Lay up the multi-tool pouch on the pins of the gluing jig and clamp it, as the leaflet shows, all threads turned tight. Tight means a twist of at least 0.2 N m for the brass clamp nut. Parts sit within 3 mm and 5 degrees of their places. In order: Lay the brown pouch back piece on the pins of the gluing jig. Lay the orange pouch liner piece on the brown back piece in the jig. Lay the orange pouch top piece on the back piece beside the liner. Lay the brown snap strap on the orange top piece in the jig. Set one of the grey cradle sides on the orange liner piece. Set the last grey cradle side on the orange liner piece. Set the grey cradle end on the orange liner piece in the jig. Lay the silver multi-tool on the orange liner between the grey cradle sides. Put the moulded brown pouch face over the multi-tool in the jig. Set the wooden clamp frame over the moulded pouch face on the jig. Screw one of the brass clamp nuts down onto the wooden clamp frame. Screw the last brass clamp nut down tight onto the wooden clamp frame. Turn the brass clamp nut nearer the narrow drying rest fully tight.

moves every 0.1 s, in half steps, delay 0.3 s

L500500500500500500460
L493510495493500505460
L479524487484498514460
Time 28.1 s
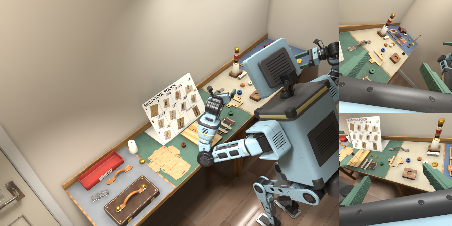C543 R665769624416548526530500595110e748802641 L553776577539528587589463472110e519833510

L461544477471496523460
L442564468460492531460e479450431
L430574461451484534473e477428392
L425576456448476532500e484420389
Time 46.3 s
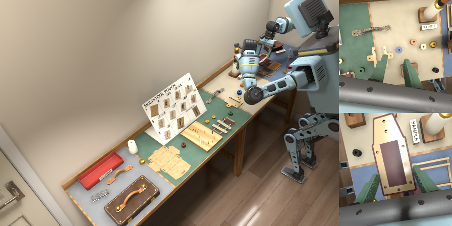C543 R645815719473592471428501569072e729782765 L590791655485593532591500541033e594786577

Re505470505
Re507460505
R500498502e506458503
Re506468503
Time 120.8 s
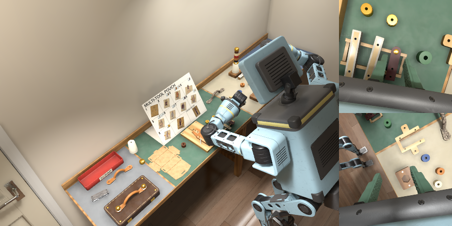C543 R610802638473595483449501586060e696778631 L562847596476594525569499573033e528804523

L500524500
L500516500
hold
L500502500
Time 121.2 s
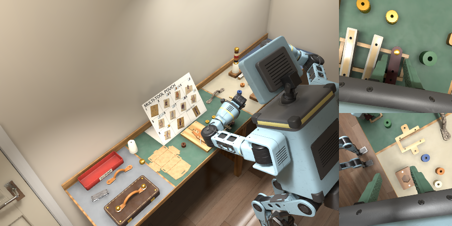C543 R610802638473595483449501586060e696778631 L562853595476594525569499572033e528806522

L500500500
hold
L500500500500500500486
hold
hold
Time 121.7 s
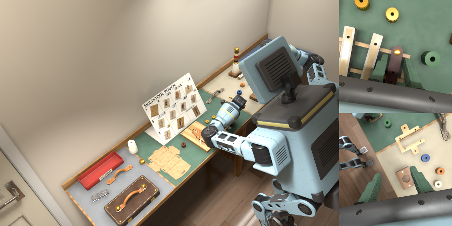C543 R610802638473595483449501586060e696778631 L562853595476594525569499572033e528807522

hold
L500494500
L500478500500500500495
L498456500
L488434497
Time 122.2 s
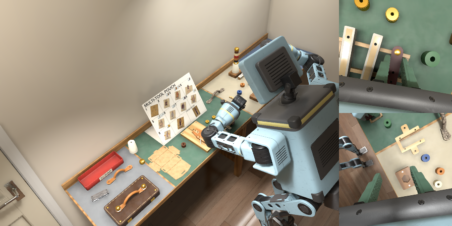C543 R610802638473595483449501586060e696778631 L562853595476594525569499572023e528807522

L471422490
L446432483498502500500
L422452476
L409476472
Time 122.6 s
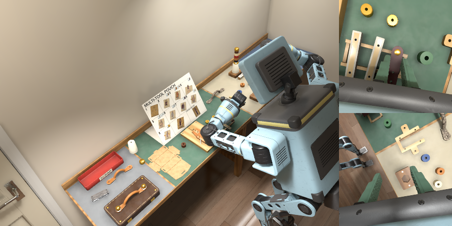C543 R610802638473595483449501586060e696778631 L560842595476594525569499572023e525801522

L403492472
L403498472500502498500
L403500472
L401500469
